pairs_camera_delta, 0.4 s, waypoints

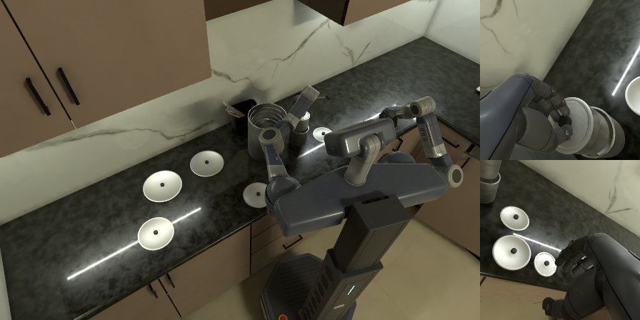R 670 -153 1473, 2 65 76, -26 -73 63, 48, tips 15 15 124, 21 79 125, 4 79 125, -13 80 122, -27 81 109. L 322 -244 1653, 2 65 76, 5 76 -65, 11, tips 15 -34 124, 23 -59 125, 5 -59 125, -10 -43 56, -22 -42 51. Base. Camera 1321, -2 -64 -77

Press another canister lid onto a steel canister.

R: position x=+0 y=+0 z=+0 rotation rx=+0.1 ry=+0.0 rz=+0.0 grip=+1 thumb thumb_x=+0 thumb_y=+0 thumb_z=+0 index index_x=+0 index_y=+0 index_z=+0 middle middle_x=+0 middle_y=+0 middle_z=+0 ring ring_x=+0 ring_y=+0 ring_z=+0 little little_x=+0 little_y=-1 little_z=+0 | L: position x=-1 y=+0 z=+1 rotation rx=+0.0 ry=-0.1 rz=+0.0 grip=-11 thumb thumb_x=+1 thumb_y=-18 thumb_z=-6 index index_x=-1 index_y=+8 index_z=-3 middle middle_x=+0 middle_y=+11 middle_z=-5 ring ring_x=+0 ring_y=+0 ring_z=+0 little little_x=+1 little_y=+1 little_z=+1 | base forward=+0 left=+0 turn_left=+0.0
